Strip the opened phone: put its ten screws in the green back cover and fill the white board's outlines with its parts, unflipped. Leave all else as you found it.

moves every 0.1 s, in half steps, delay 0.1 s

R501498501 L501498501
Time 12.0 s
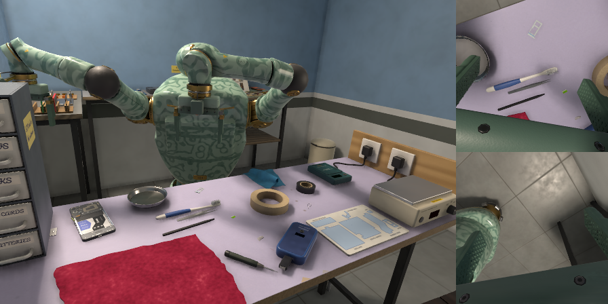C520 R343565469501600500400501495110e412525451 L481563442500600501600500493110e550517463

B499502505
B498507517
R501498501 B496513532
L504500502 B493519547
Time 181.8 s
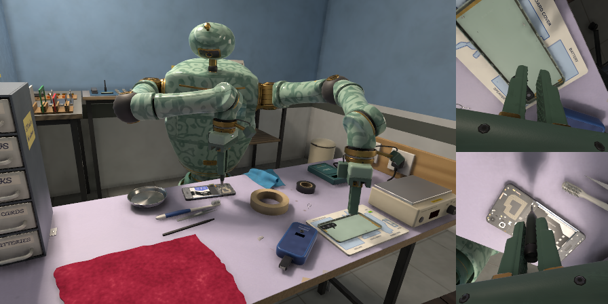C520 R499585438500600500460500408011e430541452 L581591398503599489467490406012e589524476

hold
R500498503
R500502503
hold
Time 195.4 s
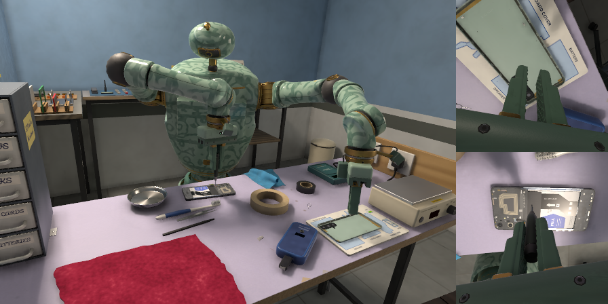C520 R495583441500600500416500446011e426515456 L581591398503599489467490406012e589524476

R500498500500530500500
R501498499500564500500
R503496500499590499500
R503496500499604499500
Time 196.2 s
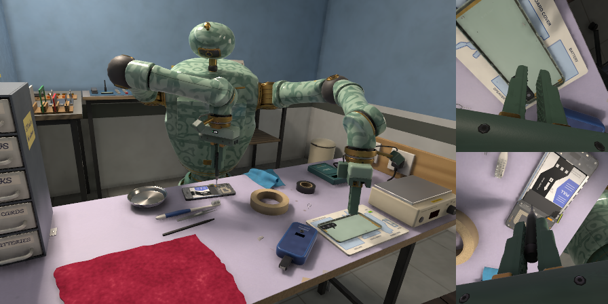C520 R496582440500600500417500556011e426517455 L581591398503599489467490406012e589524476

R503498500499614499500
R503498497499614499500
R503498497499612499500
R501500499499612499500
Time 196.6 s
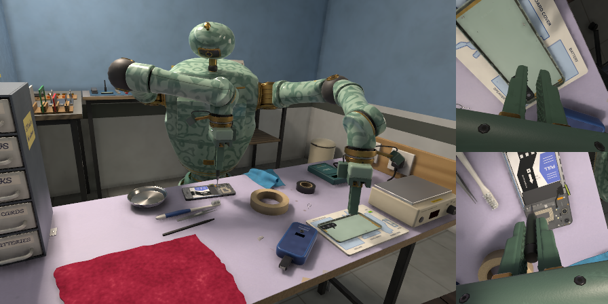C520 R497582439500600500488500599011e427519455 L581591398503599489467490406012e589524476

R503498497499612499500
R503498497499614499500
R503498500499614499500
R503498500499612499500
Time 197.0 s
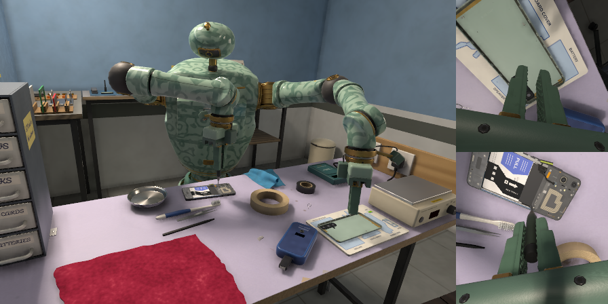C520 R497582439500600500567500574011e427521454 L581591398503599489467490406012e589524476

R501498499499612499500
R503500497499612499500e503522494
R504500499499612499500
R504498499499612499500
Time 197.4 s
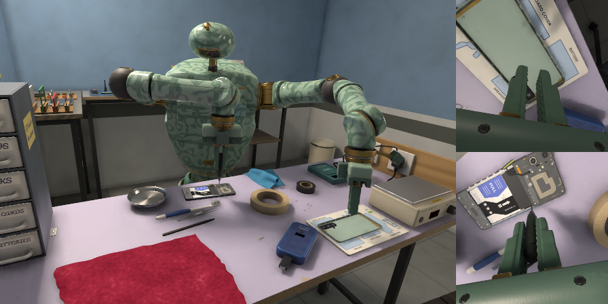C520 R498582438500600500600500499011e427525453 L581591398503599489467490406012e589524476

R501498499500612497500
R500500500500612497500
R499504501500612500500
R501502501500612500500
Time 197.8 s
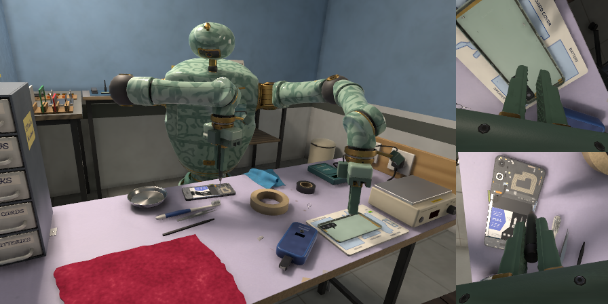C520 R498582438500600500565500424011e428529452 L581591398503599489467490406012e589524476

R501502501499612499500
R500502503499606499500
R500502503500584497500
R500500500500558500500
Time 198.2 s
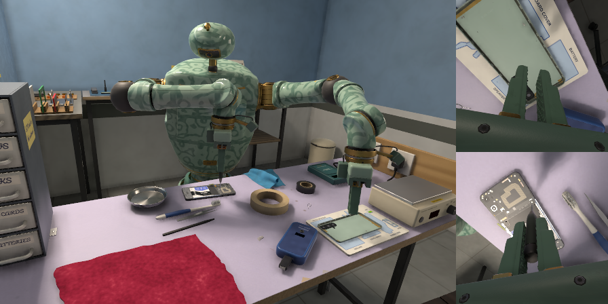C520 R498583438500600500490500401011e428534452 L581591398503599489467490406012e589524476

R500500500500530500500
hold
hold
R499498501500500500500
hold
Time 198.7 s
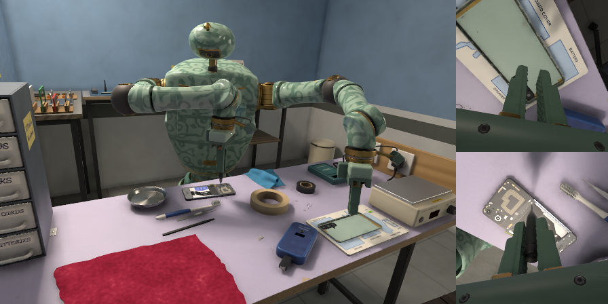C520 R498583438500600500471500404011e428536452 L581591398503599489467490406012e589524476

R500502503
R500508503
R500508500
R500506500
hold
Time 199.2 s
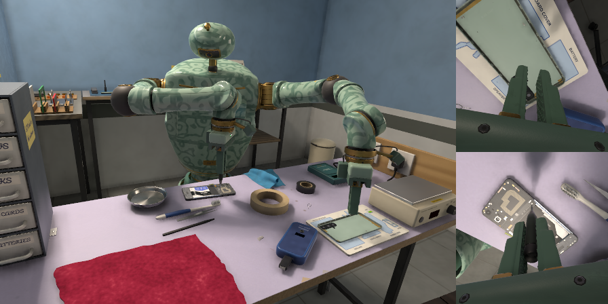C520 R498585438500600500471500404011e428536452 L581591398503599489467490406012e589524476

hold
hold
hold
R500498503
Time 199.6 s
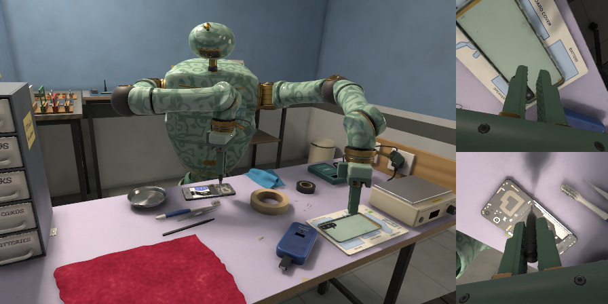C520 R498585438500600500471500404011e428537452 L581591398503599489467490406012e589524476

R501496501
hold
hold
R499500501
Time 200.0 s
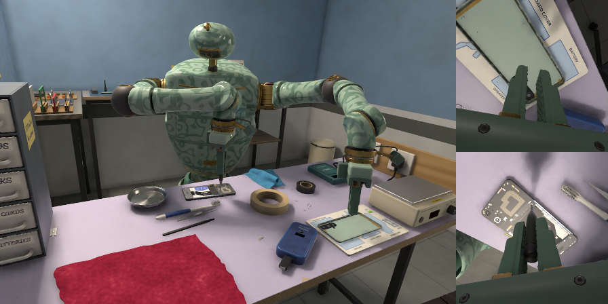C520 R499585438500600500471500404011e428536452 L581591398503599489467490406012e589524476

R499502501
hold
hold
hold
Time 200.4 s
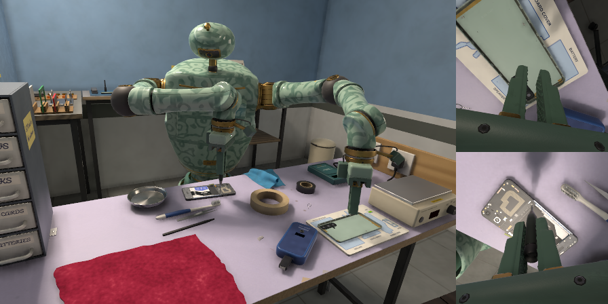C520 R498585438500600500471500404011e428537452 L581591398503599489467490406012e589524476

R501502501500484500500
R501502501500464500500
R501502501500444500500
R500502500500426500500
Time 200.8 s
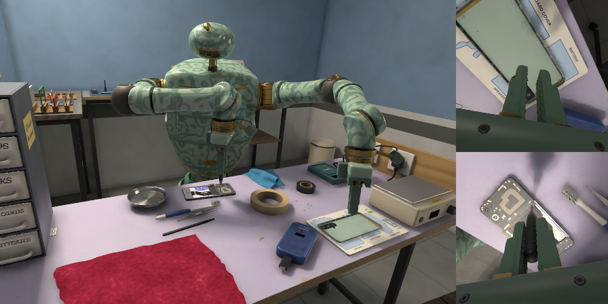C520 R499585438500600500483500401011e428536452 L581591398503599489467490406012e589524476

R500502500501410501500
R500502500501400501500
R501502501499396501500
R501502501499396501500e501490501
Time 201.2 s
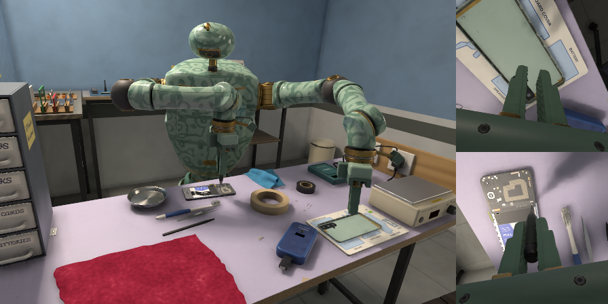C520 R499585438500600500546500411011e428532452 L581591398503599489467490406012e589524476

R501502501501394501500
R500502500501394501500
R500502503500394500500
R500502503500394500500
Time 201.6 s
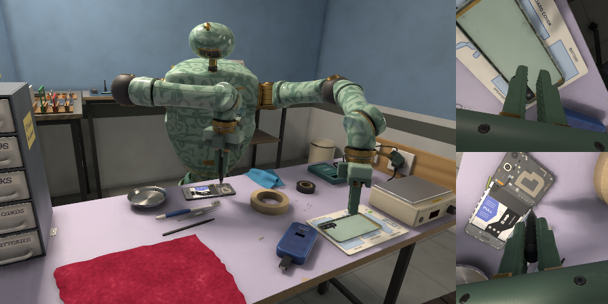C520 R499585437500600500595500470011e429529453 L581591398503599489467490406012e589524476

R500502503501394501500
R500502503500396503500
R500502503500394503500
R500502503501394501500
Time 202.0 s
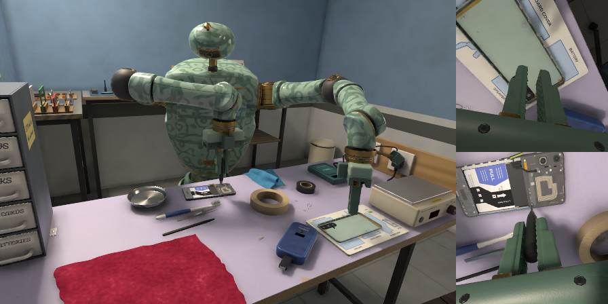C520 R499585438500600500588500547011e429525453 L581591398503599489467490406012e589524476

R499502501501394501500
R500502503501394501500
R500502503500396503500
R500502503500396503500
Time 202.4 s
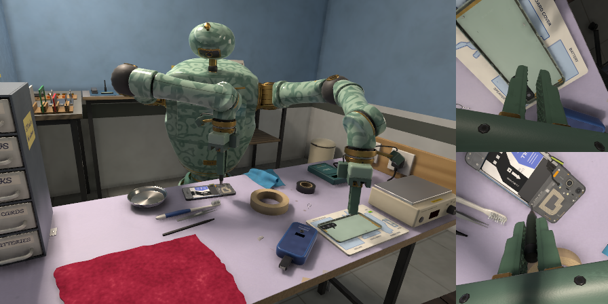C520 R499585438501600500528500596011e429522454 L581591398503599489467490406012e589524476

R499502501501394501500
R499502501501394501500
R499502501500394503500
R499502501500394503500
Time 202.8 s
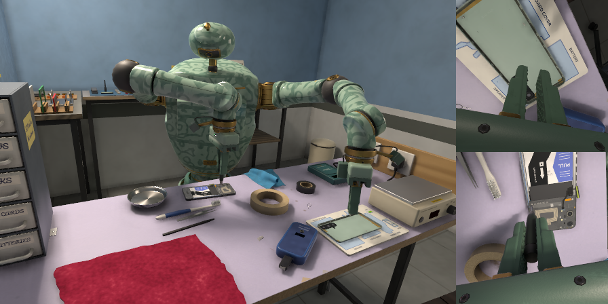C520 R499585438501600500452500588011e430520455 L581591398503599489467490406012e589524476

R499502501500394503500
R499502501501396501500
R499502501501396501500
R499502501500394503500
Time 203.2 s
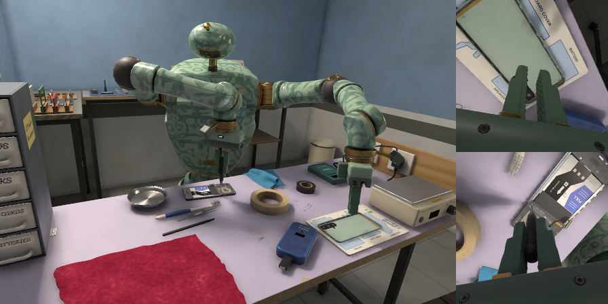C520 R499585438500600500404500527011e430518455 L581591398503599489467490406012e589524476

R499502501500394503500
R500502500501402501500
R500502500500438500500
hold
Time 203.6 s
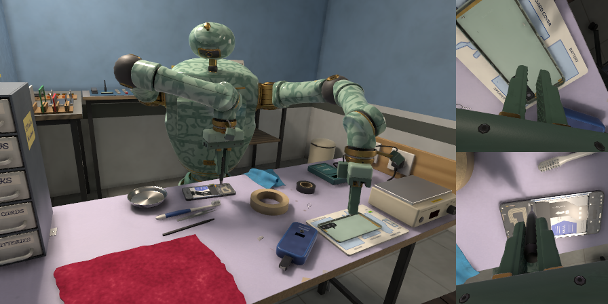C520 R499585438500600500412500452011e431516456 L581591398503599489467490406012e589524476

R500502500500496500500
hold
hold
R499496501
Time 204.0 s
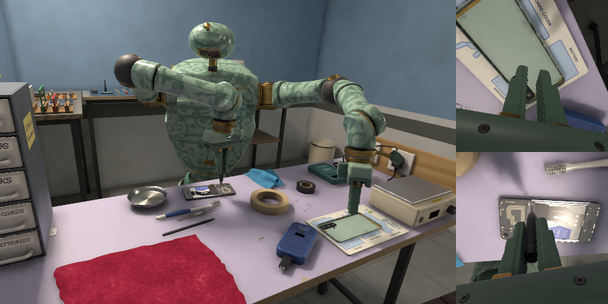C520 R499585438500600501417500444011e431516456 L581591398503599489467490406012e589524476

R499492501497502500500
R500490503500514500500
R500490503500530500500
R500492503499564499500
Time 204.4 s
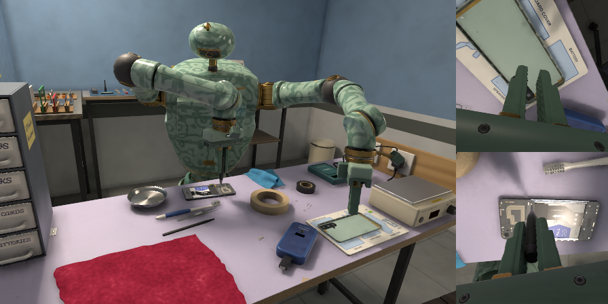C520 R499584438500600500415500447011e431515456 L581591398503599489467490406012e589524476

R499494501499596499500
R499496501499612499500
R501498501499614499500e496514496
R501500501500614497500
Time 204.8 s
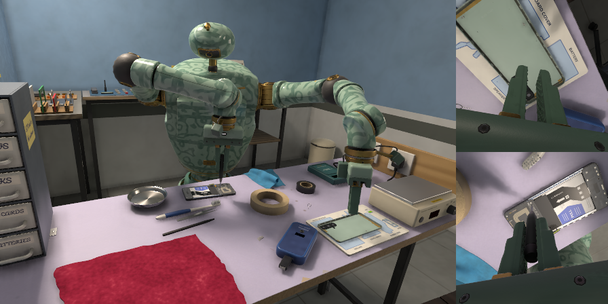C520 R499583438500600500400500509011e430515456 L581591398503599489467490406012e589524476

R500500500500614497500
R500498500499614499500
R499498501500614500500
R499498501499612499500
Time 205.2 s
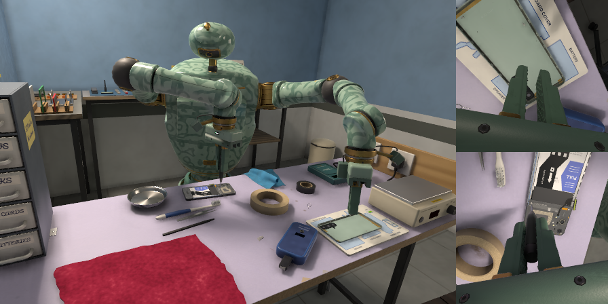C520 R499583438500600500442500582011e430518455 L581591398503599489467490406012e589524476

R500500500499612499500
R501500501499614499500
R501500501499614499500
R499498501499614499500
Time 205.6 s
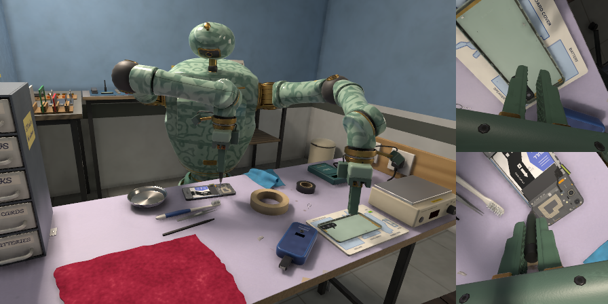C520 R499583438500600500524500597011e429520454 L581591398503599489467490406012e589524476

R499498501499614499500
R499498501499614499500
R500498500499614499500
R499500501500614500500
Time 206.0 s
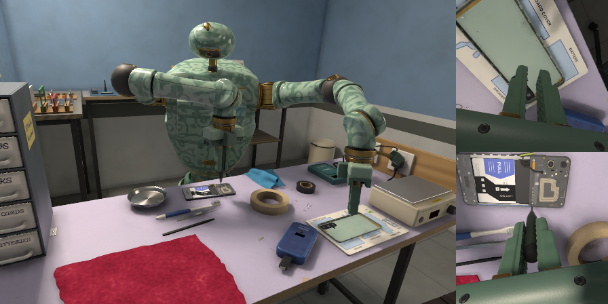C520 R499583438500600500590500545011e429523454 L581591398503599489467490406012e589524476

R499500501500612497500
R499498501499612499500
R499498501499614499500
R500500503499614499500e499526496
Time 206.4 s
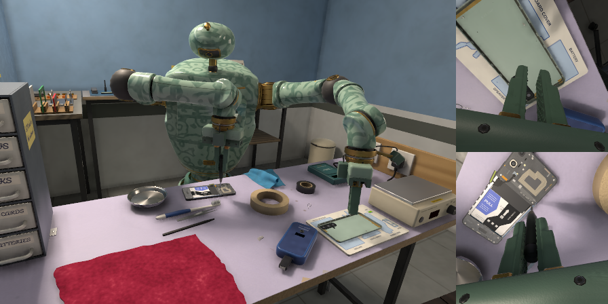C520 R499583438500600500592500461011e428526453 L581591398503599489467490406012e589524476

R500500503499614499500
R499498501501614499500
R499498501501612499500
R500498503499612499500
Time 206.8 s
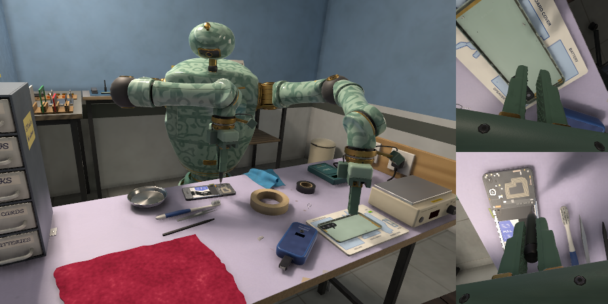C520 R498583438500600500530500405011e428531452 L581591398503599489467490406012e589524476

R500500503499606499500
R500500503499566499500
R499498501500524500500
hold
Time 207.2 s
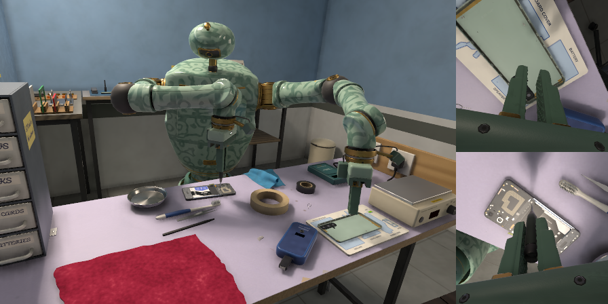C520 R498583438500600500461500408011e428535452 L581591398503599489467490406012e589524476

hold
R501506501
R501510501
R501510501
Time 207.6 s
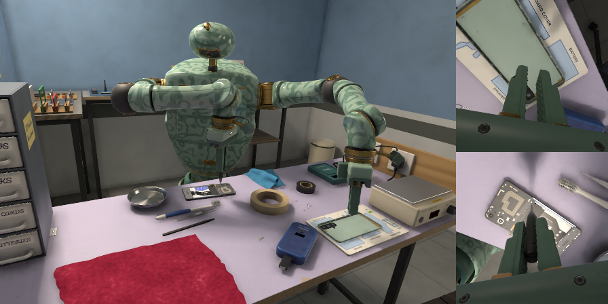C520 R498583438500600500459500409011e428535452 L581591398503599489467490406012e589524476

R501506501
hold
hold
hold
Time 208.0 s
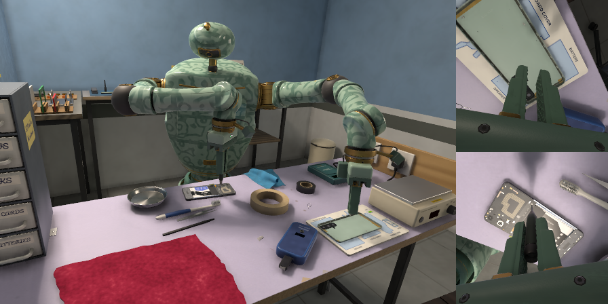C520 R499585438500600500459500409011e429536452 L581591398503599489467490406012e589524476

R500498500
R500496500
hold
hold
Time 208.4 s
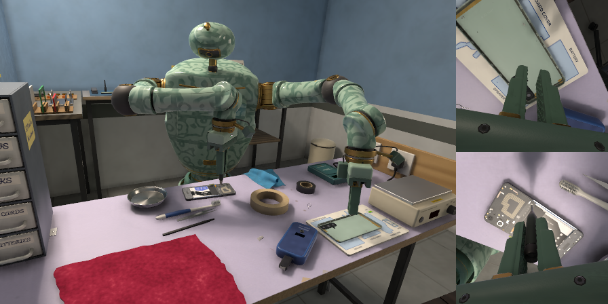C520 R499585438500600500459500409011e429536452 L581591398503599489467490406012e589524476

R499500501
R499504501
hold
hold
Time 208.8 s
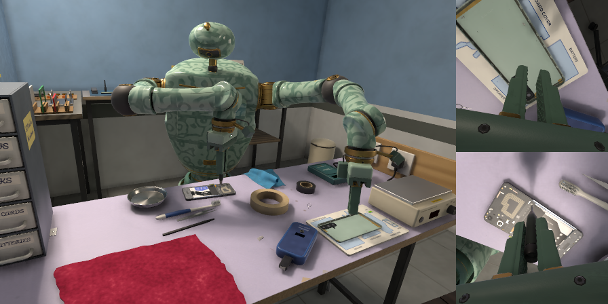C520 R499585438500600500459500409011e428536452 L581591398503599489467490406012e589524476

hold
R500504500500482500500
R500504500500464500500
R500504500500444500500
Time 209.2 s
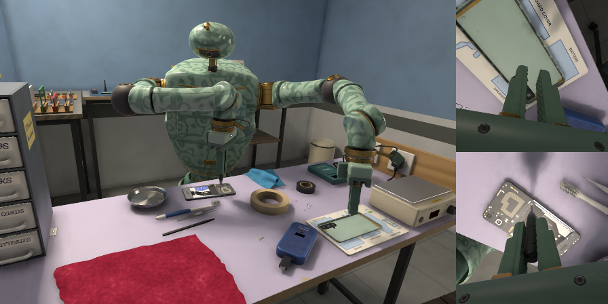C520 R499585438500600500468500405011e428536452 L581591398503599489467490406012e589524476

R500504500501426501500
R500504500501410501500
R501504501499398501500
R501504501499392501500
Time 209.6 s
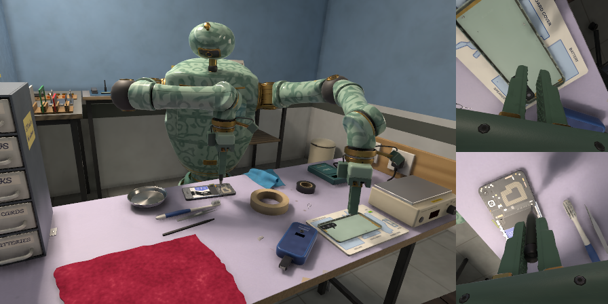C520 R499585438500600500525500403011e428533452 L581591398503599489467490406012e589524476

R500504500501390501500
R500504500501392501500
R500504500500392500500
R500504500500392500500
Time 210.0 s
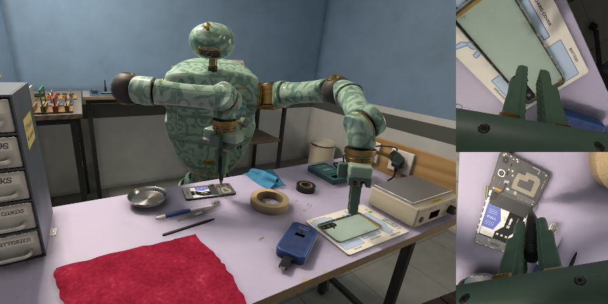C520 R499585438500600500588500452011e429528453 L581591398503599489467490406012e589524476

R501502501500392503500
R500502503500392503500
R500502503501392501500
R499502501501392501500
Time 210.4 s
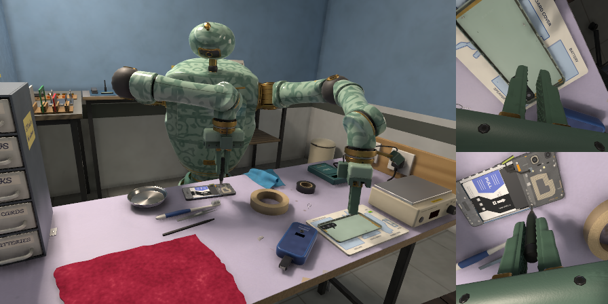C520 R499585438500600500595500531011e429524453 L581591398503599489467490406012e589524476

R500502503501392501500
R500502503501392501500
R500502503501392501500
R500502503501392501500
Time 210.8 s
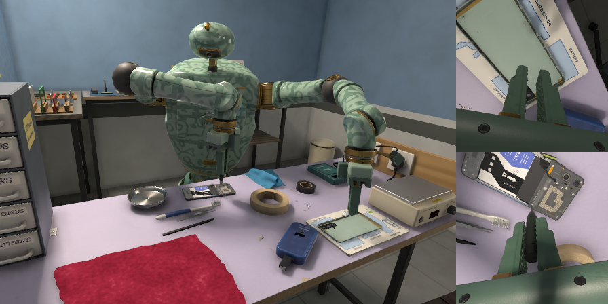C520 R499585438500600500543500590011e430521454 L581591398503599489467490406012e589524476

R500502503501390501500
R499502501501392501500
R499502501501392501500
R499502501501392501500
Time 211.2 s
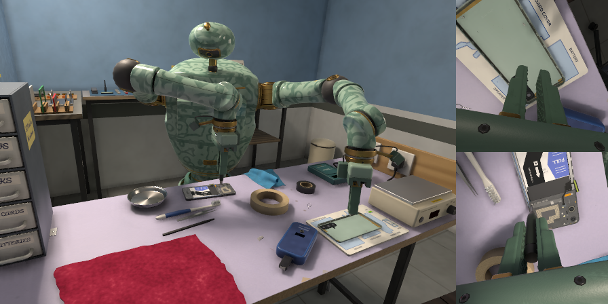C520 R499585438500600500464500593011e430519455 L581591398503599489467490406012e589524476

R499502501501392501500
R499502501501392501500
R499502501500392503500
R499502501500392503500
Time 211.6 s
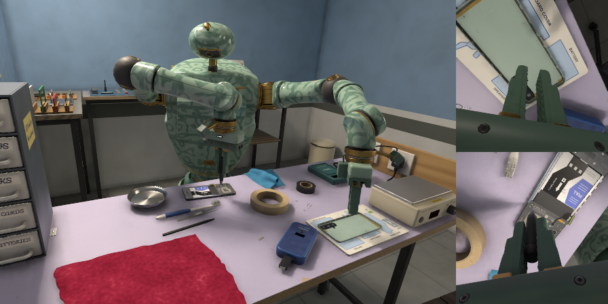C520 R499585438500600500408500538011e430517455 L581591398503599489467490406012e589524476

R499502501501390501500
R499502501501392501500
R499502501500400500500
R499502501499436501500
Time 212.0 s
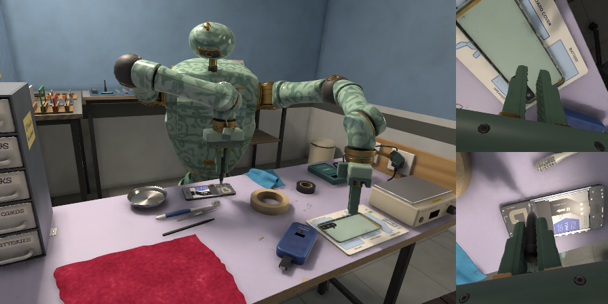C520 R499585438500600500408500460011e431516456 L581591398503599489467490406012e589524476

hold
R500502500501496501500
hold
hold
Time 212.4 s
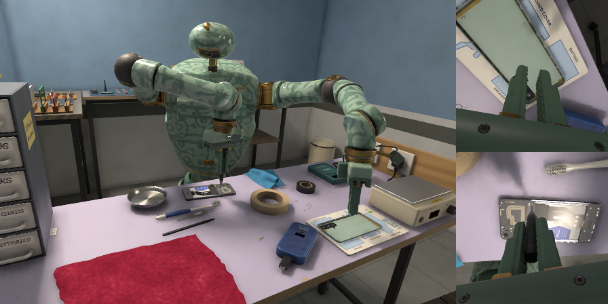C520 R499585438500600501418500443011e431515456 L581591398503599489467490406012e589524476

R499496501
R497492503500502500500
R500490503499514499500
R500490503499530499500
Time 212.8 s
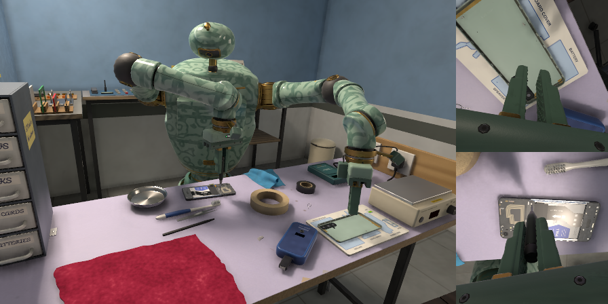C520 R499584438500600500417500445011e431515456 L581591398503599489467490406012e589524476

R500492503500564500500
R500494500500598500500
R500498500499612499500e497508497
R500498503499612499500
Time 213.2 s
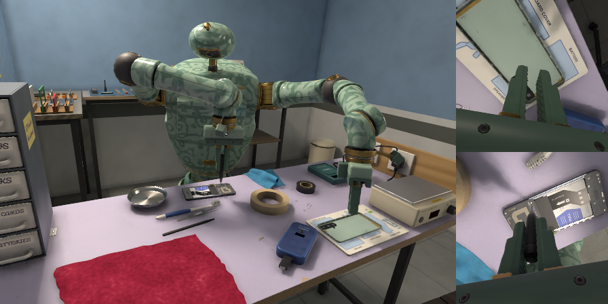C520 R499582438500600500400500498011e431515456 L581591398503599489467490406012e589524476

R500498503499612499500
R500498500499614499500
R500500500499614499500
R500500500499614499500
